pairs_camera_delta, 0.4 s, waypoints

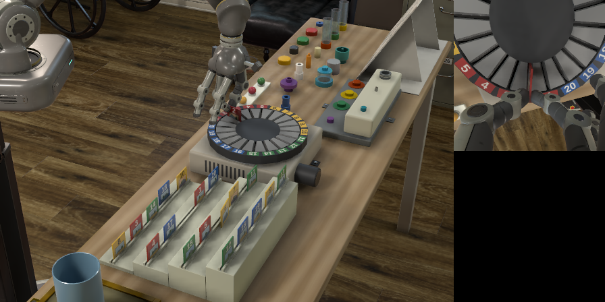R 7 -131 2002, -2 87 49, -69 34 -64, 0, tips 0 -11 176, 30 95 176, 0 10 178, -30 95 176. Base. Camera 1104, 0 -84 -54

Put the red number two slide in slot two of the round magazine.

position x=+0 y=+4 z=+2 thumb thumb_x=+0 thumb_y=+10 thumb_z=-5 index index_x=+0 index_y=+1 index_z=+0 middle middle_x=+0 middle_y=-17 middle_z=-8 ring ring_x=+0 ring_y=+1 ring_z=+0 | base forward=+0 left=+0 turn_left=+0.0
